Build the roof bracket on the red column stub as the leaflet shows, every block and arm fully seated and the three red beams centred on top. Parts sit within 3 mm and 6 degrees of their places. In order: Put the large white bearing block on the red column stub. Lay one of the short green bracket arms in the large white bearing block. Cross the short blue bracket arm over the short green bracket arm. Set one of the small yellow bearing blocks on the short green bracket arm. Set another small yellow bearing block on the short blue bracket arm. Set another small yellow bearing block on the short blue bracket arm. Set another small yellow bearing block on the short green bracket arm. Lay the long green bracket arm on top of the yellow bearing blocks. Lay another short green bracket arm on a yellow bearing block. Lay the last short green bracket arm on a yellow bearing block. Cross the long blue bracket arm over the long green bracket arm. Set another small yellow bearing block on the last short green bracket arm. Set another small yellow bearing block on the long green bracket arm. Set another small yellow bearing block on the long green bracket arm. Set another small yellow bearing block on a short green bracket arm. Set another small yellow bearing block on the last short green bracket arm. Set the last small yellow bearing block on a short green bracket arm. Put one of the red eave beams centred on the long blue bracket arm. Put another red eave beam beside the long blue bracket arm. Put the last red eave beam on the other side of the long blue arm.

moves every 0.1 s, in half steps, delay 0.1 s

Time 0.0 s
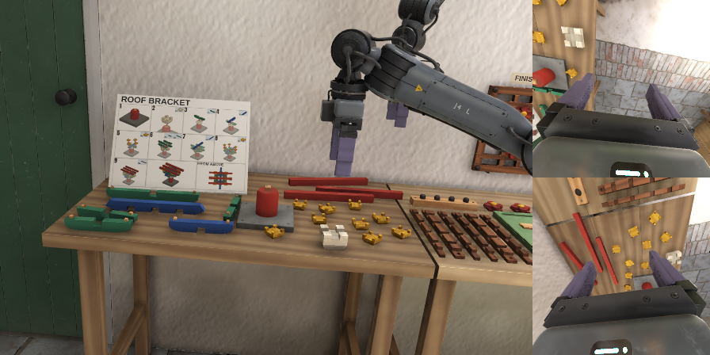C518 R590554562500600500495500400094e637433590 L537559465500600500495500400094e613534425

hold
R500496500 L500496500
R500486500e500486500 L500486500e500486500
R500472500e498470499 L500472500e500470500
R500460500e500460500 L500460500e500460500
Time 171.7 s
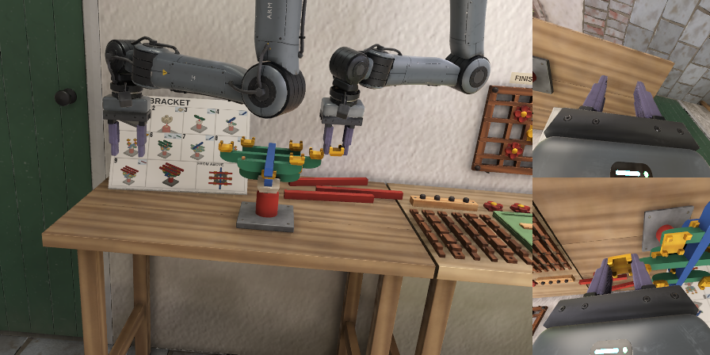C518 R543567527500598520400501497035e627516554 L424572508500600500400500495049e503523464

R394480499500504500500
R394486499499504502500
R392494498501504503500
R393502496502504501500
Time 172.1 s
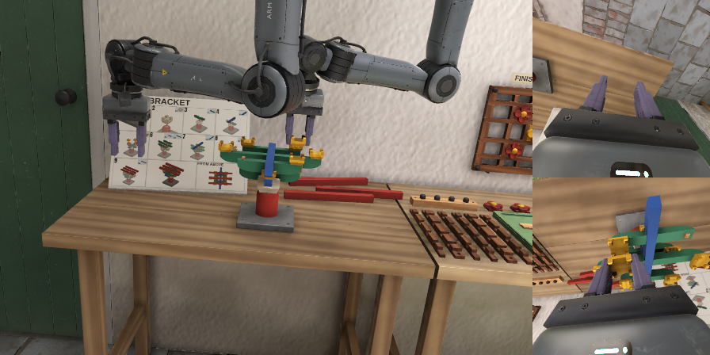C518 R519563527500598521400500500035e606522546 L423572508499600500400499495049e503523464

R395506497500504500500
R405510499499504502500
R418514498
R440522499499502502500
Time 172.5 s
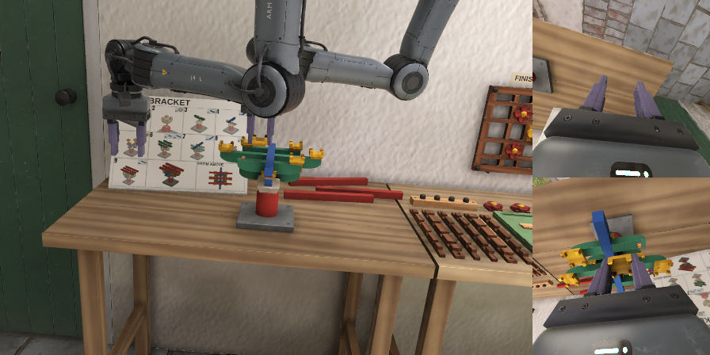C518 R496565527501598521400501504035e584521541 L423572508499600500400499495049e503523464

R461526499
R483524499
R496520500
hold
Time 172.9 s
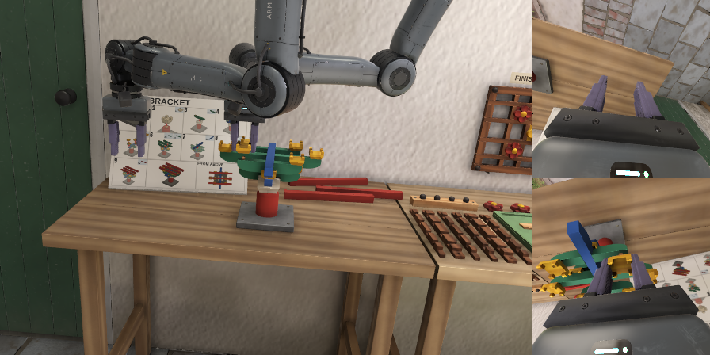C518 R489570527501598521400500504035e576519539 L423572508499600500400499495049e503523464

hold
R500500500
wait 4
R500502500
R500504500
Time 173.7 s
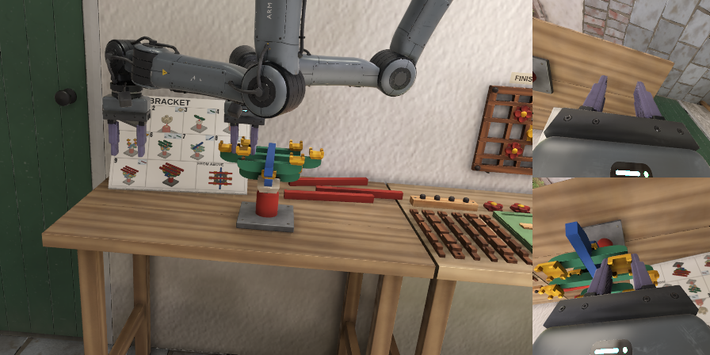C518 R489571527501598521400500504035e576519539 L423572508500600500400500495049e503523464

R499506502
R499508502
R500508500
R500508500
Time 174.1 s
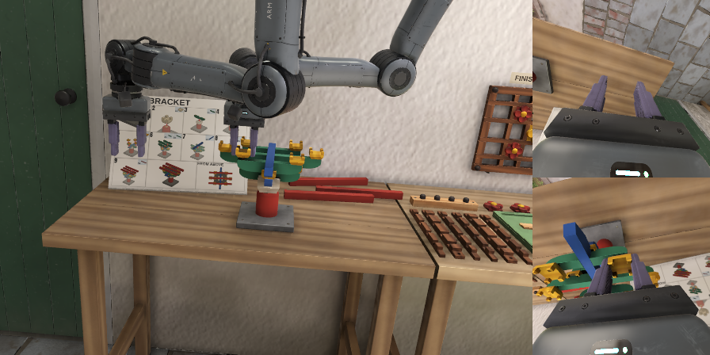C518 R489573527501598521400500504035e576519539 L423572508500600500400500495049e503523464

R500508500
R501508498
R501506498
hold
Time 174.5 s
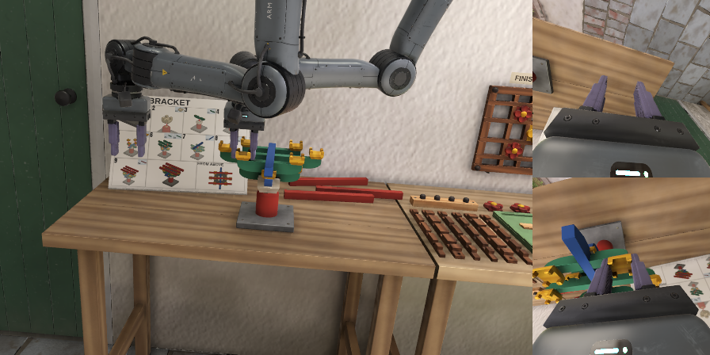C518 R489575527501598521400500504035e576519539 L423572508500600500400500495049e503523464

hold
R500502500500500500513
hold
hold
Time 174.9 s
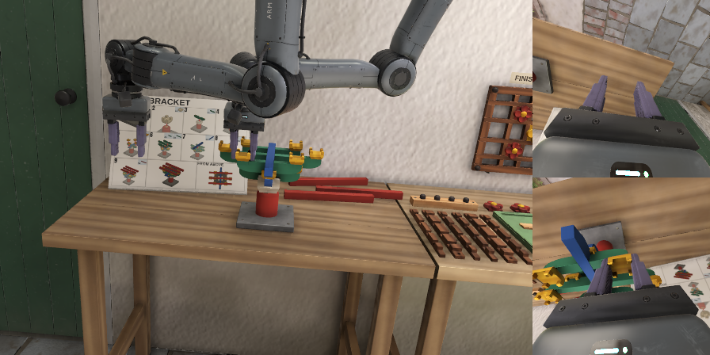C518 R489575527501598521400500504035e576519539 L423572508500600500400500495049e503523464

hold
hold
hold
R500486500
R504472502
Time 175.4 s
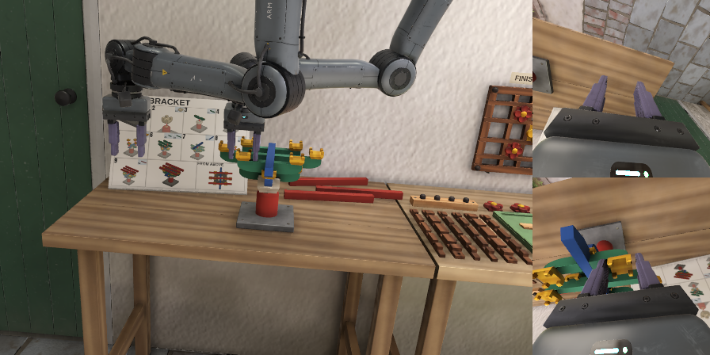C518 R489575527501598521400500504048e576519539 L423572508500600500400500495049e503523464

R519464512500490500500
R539462525503480499486
R563472542504472500500
R579484550504466500500
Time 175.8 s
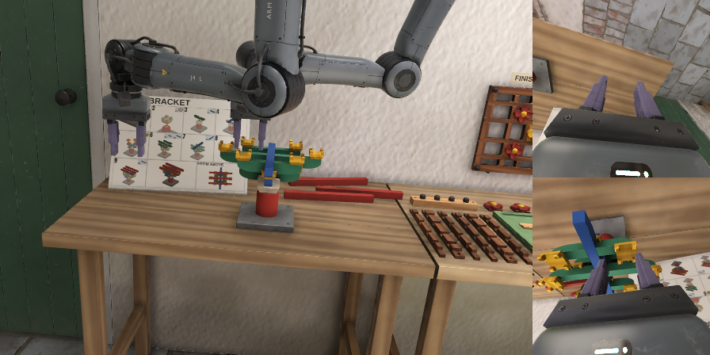C518 R493568529499598522400500497048e581520542 L423572508500600500400500495049e503523464

R587494556503464499500e604508520
R587500556503464499500e609502515
R587502556504464502500e608494517
R587502556504464502500e611486514
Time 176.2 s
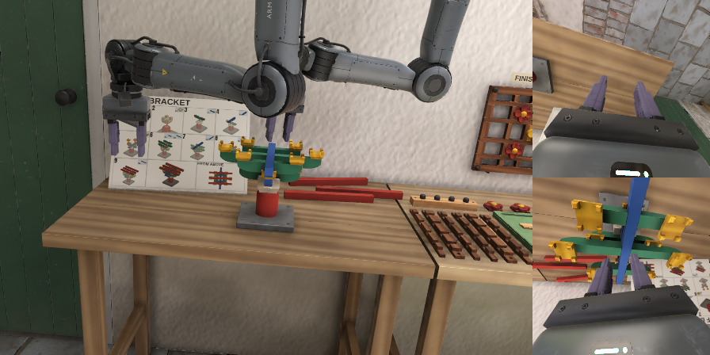C518 R512565541493597523405500470034e604522547 L423572508500600500400500495049e503523464

R587506556504464500500e609478509
R585510555504466502500e608472502
R585512555504466502500e606464495
R586516554504464502500e602458491
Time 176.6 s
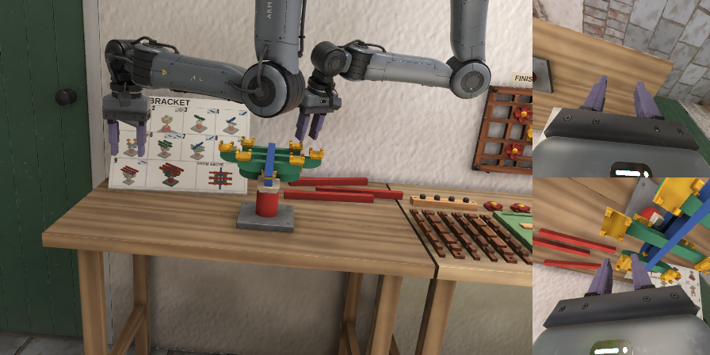C518 R531566554485596522417500444034e629517548 L423572508500600500400500495049e503523464

R582522552503464503500e593454496
R584526553503464503500
R583530555503464503500
R582532554503464503500
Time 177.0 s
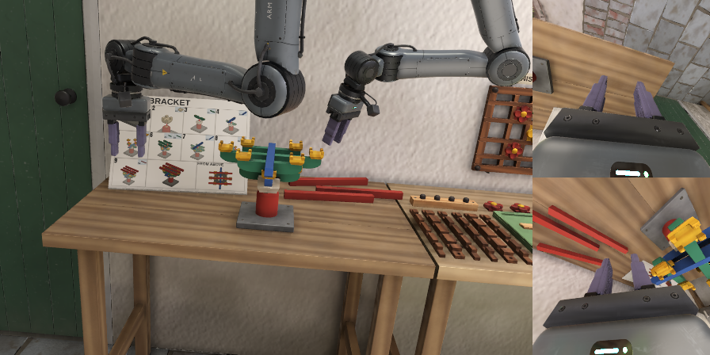C518 R551571565477595519436500423034e650506548 L423572508500600500400500495049e503523464

R580532551503466503500
R581536549501466503500
R579540550501464503500
R571548547500464504500
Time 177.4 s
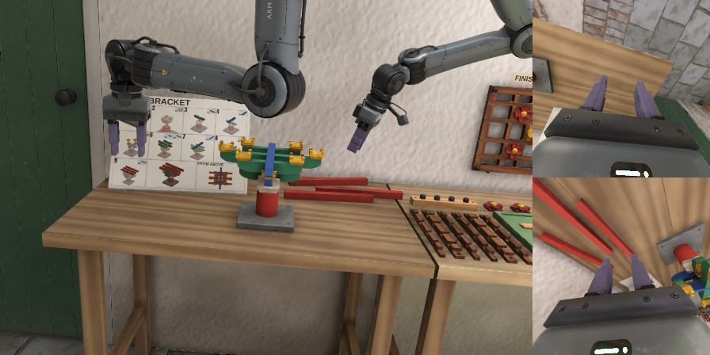C518 R569579577470594514459500409034e665488559 L423572508500600500400500495049e503523464

R557562539500466504500
R538574533501468503500
R515578521501470503500
R495578511500472504500
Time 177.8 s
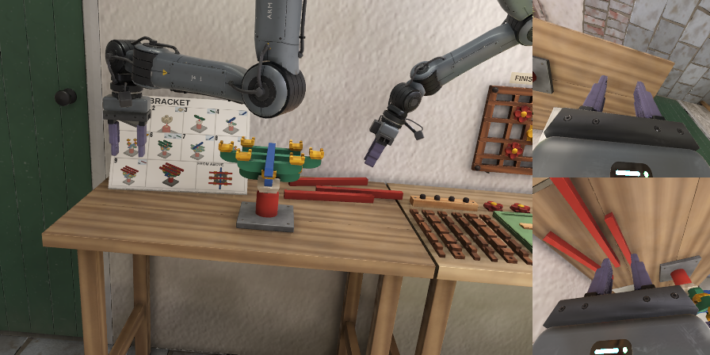C518 R582592586465594505485500401034e666484563 L424572508500600500400500495049e503523464

R486566503499478502500
R485550500500484500500
R489534500
R492520499500498500500
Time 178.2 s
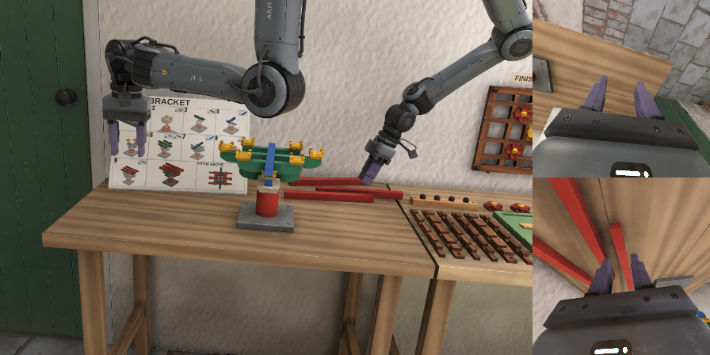C518 R580607587463593499503500400034e658494563 L423572508499600500400499495049e503523464

R496510498
hold
hold
hold
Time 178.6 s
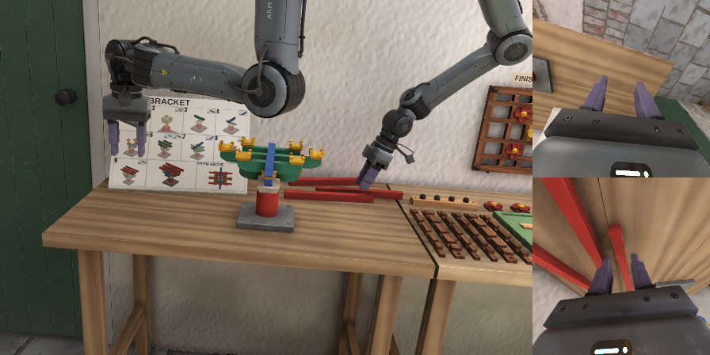C518 R579610587463593498504500400034e656496562 L423572508500600500400500495049e503523464

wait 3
R489502500
R477504499
R458506497
R447510497
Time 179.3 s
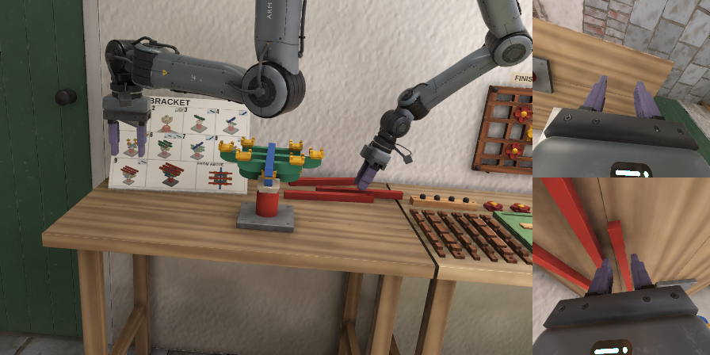C518 R577610587463593499504500400034e655497562 L423572508500600500400500495049e503523464

R440512499
R441512497
R445514496
R451518499
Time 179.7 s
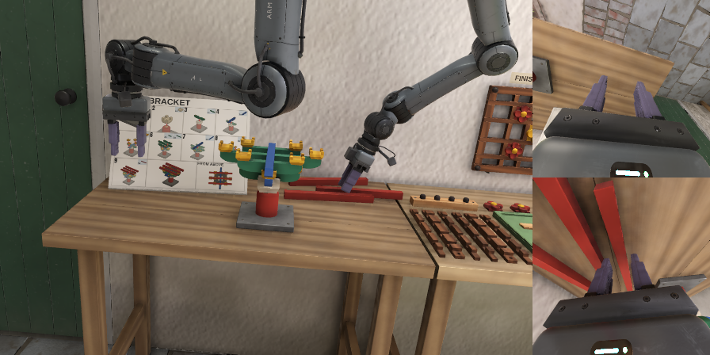C518 R564613587463593498504500400034e646504562 L423572508499600500400499495049e503523464

R460522498
R472524499
R487520499
R494514500
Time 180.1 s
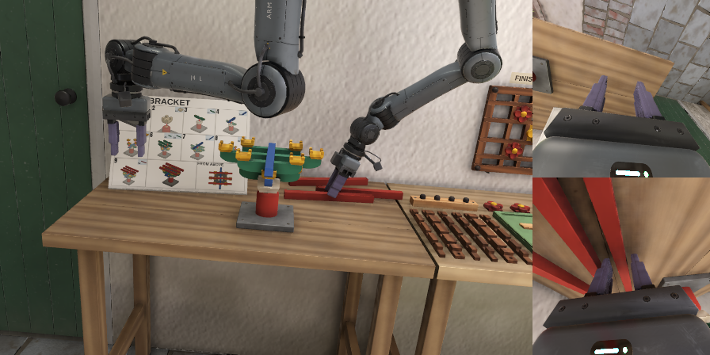C518 R555618587463593498504500400034e638509562 L423572508499600500400499495049e503523464

R498508499
hold
hold
R500500500500500500465
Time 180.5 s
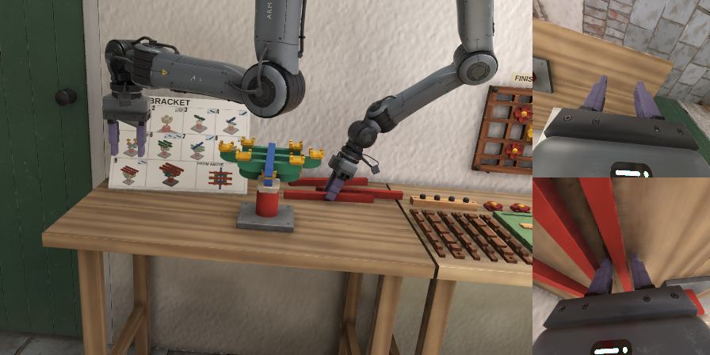C518 R554620586463593498504500400034e636510562 L423572508500600500400500495049e503523464

hold
hold
hold
hold
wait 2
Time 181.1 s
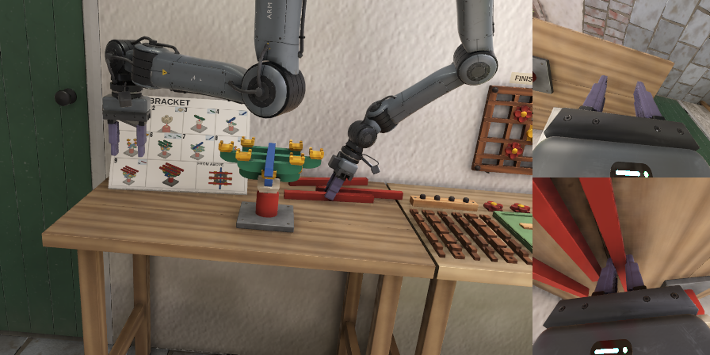C518 R554620586463593498504500400019e636510562 L423572508500600500400500495049e503523464

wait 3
R506488500
R511472500
R513446499
R512420497
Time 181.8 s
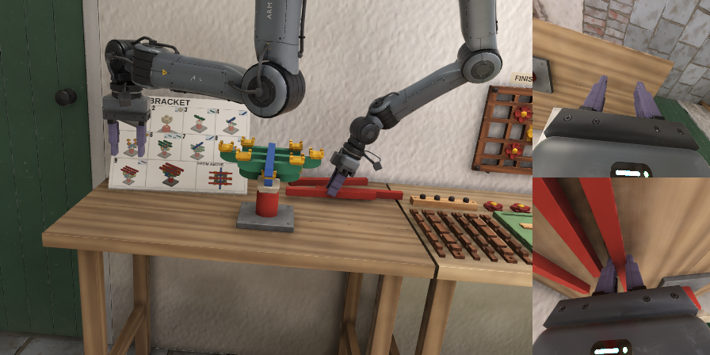C518 R556615586463593499504500400019e638509562 L423572508500600500400500495049e503523464

R506404492500502500500
R497398488
R486398481500502500500
R479398478500502500500
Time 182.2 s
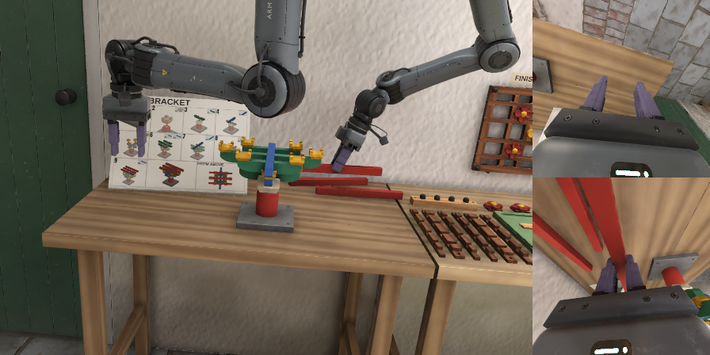C518 R556593584463593499503500400019e649501564 L423572508500600500400500495049e503523464

R469406470499502502500
R457414462499502502500
R444428453498502499500
R432440445498502499500
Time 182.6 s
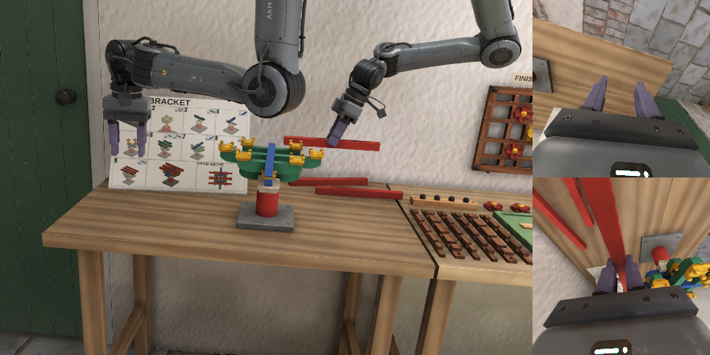C518 R549573577462593500501500400019e651498566 L424572508500600500400500495049e503523464

R425454440500502500500
R422466437500502500500
R419474434500502500500
R418476433500502500500e398542490
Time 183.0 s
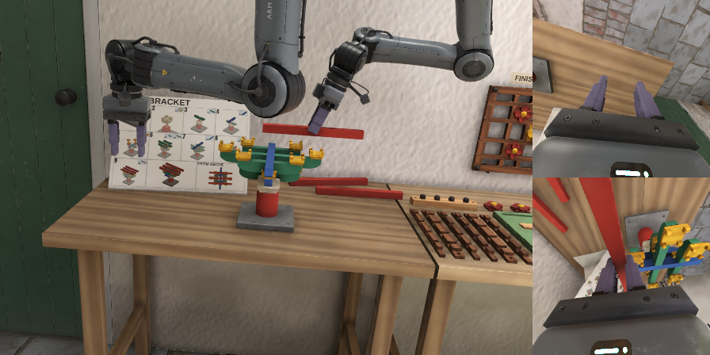C518 R532563563463593501499500400019e636508566 L423572508499600500400500495049e503523464

R418478433500502500500e392524509
R421482436500502500500e391508528
R429492442498502499500e401498530
R441504449498502499500e421500512
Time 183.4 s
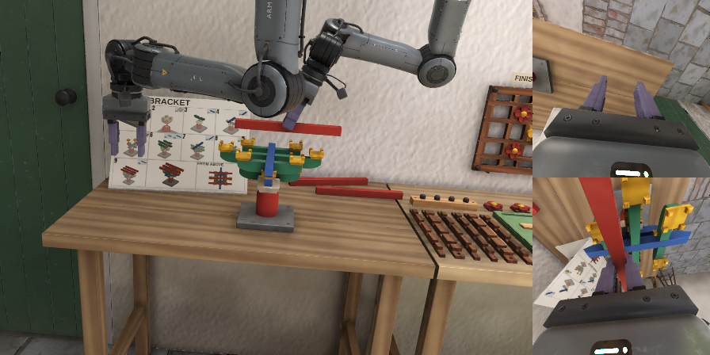C518 R513559549463593502497501400019e612514568 L423572508499600500400499495049e503523464

R460520466
R478530480e500506489
R492528492e514502493
R498520499
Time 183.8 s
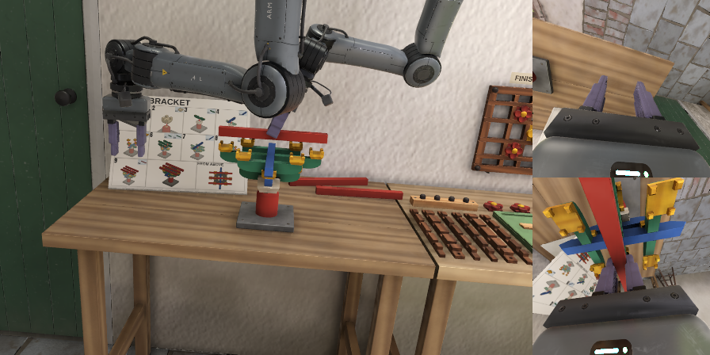C518 R506564542463593501496500400019e602515568 L423572508500600500400500495049e503523464

R502510501
hold
hold
R500500500500502500500
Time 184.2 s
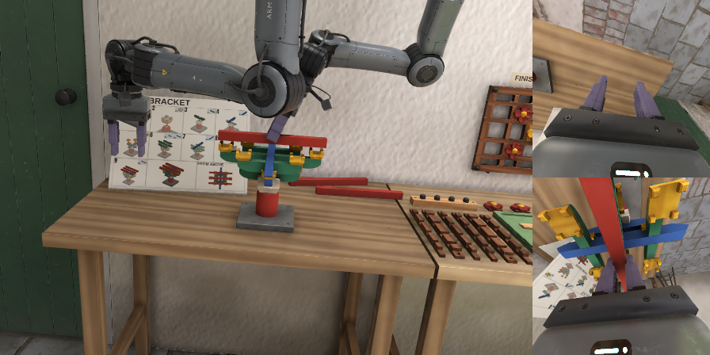C518 R506566542463593501496500400019e604514569 L423572508500600500400500495049e503523464

hold
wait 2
R498500499
R498502499500502500500
R498504499
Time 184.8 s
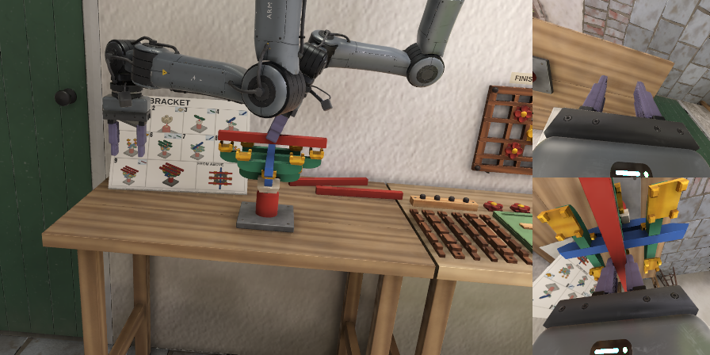C518 R505566542463593502495500400019e603514568 L423572508500600500400500495049e503523464

R500508500
R502510501
R500510500
R500510500
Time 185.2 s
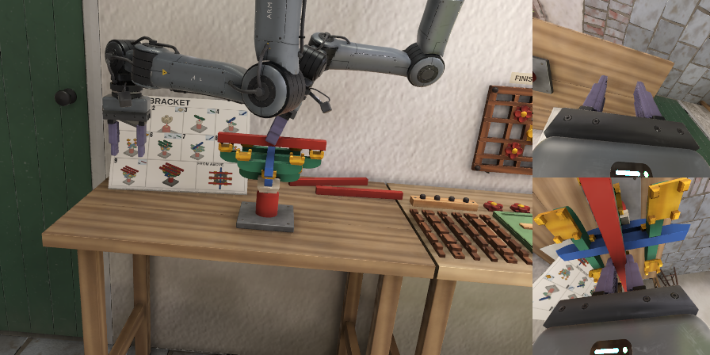C518 R505568542463593502494500400019e604514569 L423572508500600500400500495049e503523464

R499510502
R499506502500498500500
R500502500
hold
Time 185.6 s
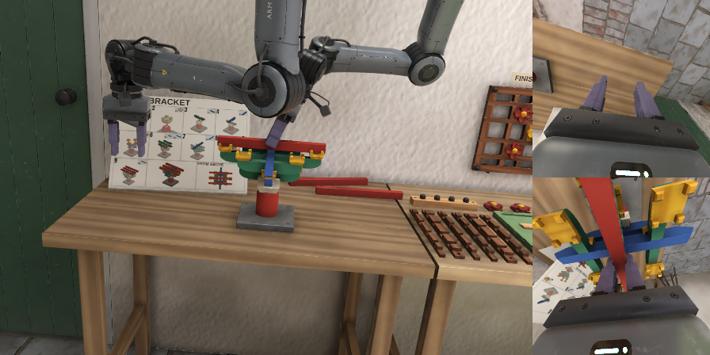C518 R505570542463593502495500400019e604514570 L423572508500600500400500495049e503523464

hold
R500500500500500500516
hold
hold
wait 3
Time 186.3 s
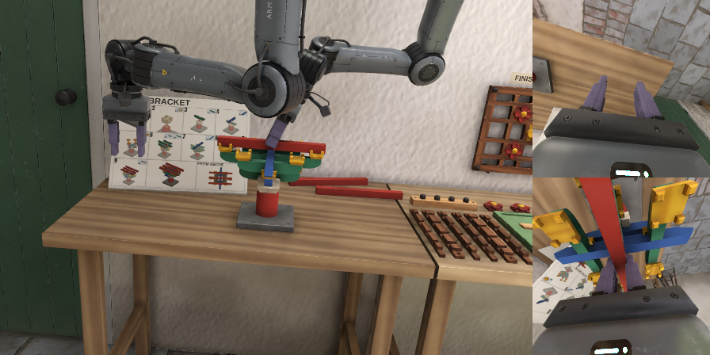C518 R505570542463593502495500400026e604513570 L423572508500600500400500495049e503523464

hold
hold
R500488500
R502472501
R510458506
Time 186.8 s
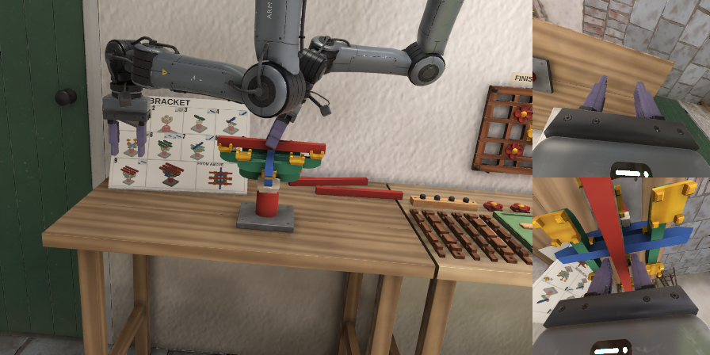C518 R505569542463593502495500400035e604514569 L423572508500600500400500495049e503523464

R523454516
R544470536
R563492551
R577512559501498498500
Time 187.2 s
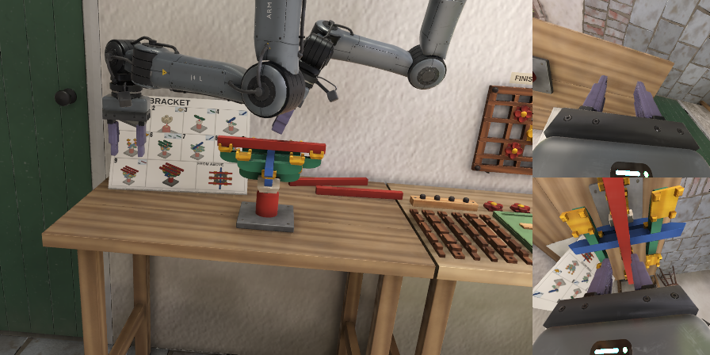C518 R511560546463593502495500400035e607515567 L423572508500600500400500495049e503523464

R579524559
R579532559500498500500
R578536561
R577540560e593444515
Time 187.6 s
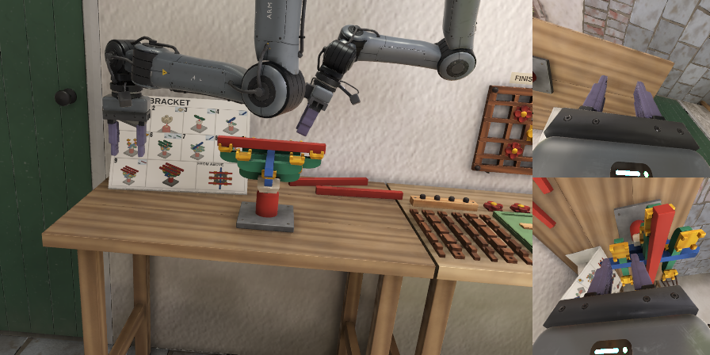C518 R528565559463593501497500400035e629507572 L423572508500600500400500495049e503523464

R574542557499498502500
R574548555
R573552554
R569554553502498501500
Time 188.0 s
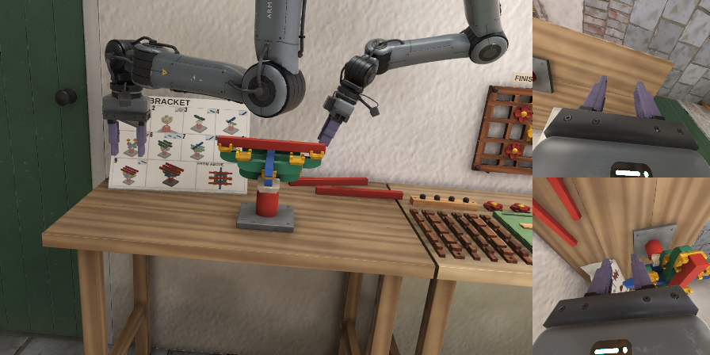C518 R545574572463593501498500400035e647496574 L423572508500600500400500495049e503523464

R569558553
R567560552
R566562549500500500500
R566562549500498500500
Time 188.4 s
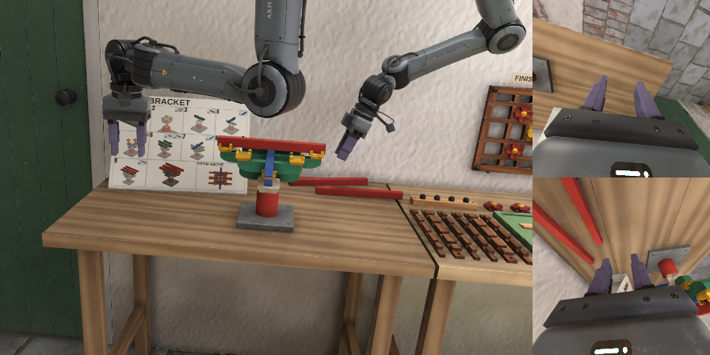C518 R561587584463593501499500400035e655489574 L423572508500600500400500495049e503523464

R564562549
R559556546
R551550539
R541542532
